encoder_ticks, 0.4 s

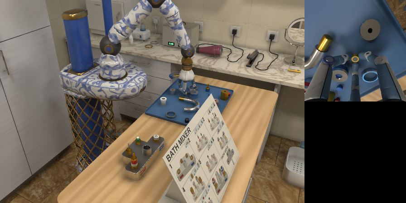R joints -28 39 4 116 -5 25 -69, 407 215 20, -1 0 -100, -26 97 0, 21, tips 0 -18 146, 16 9 147, -16 10 146. Torso joints 591. Base. Camera 959 -1096 810, -44 74 -52, 86 50 -2
1727,2493,2093,3370,1990,2334,1261,21,0,-18,146,16,9,147,-16,10,146,591,0,0,2048

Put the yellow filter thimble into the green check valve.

1727,2495,2093,3369,1990,2333,1261,1,0,-14,146,10,6,145,-12,6,145,591,0,0,2048
